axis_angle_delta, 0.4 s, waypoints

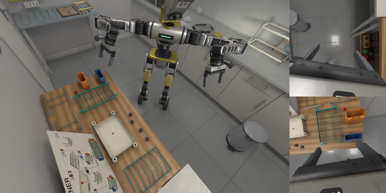R 427 -363 253, 35 -24 -91, -57 -82 0, 110. L 426 366 255, 35 24 -91, 57 -82 0, 110. Base. Camera 1104 44 852, -60 -9 -79, -24 97 7

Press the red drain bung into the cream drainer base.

right position: 0.0 -0.1 0.0; rotation: 0.80 -0.60 0.01 0.1
left position: 0.0 -0.1 0.0; rotation: 0.72 0.60 0.36 0.1
base: 3.5 0.0 0.0
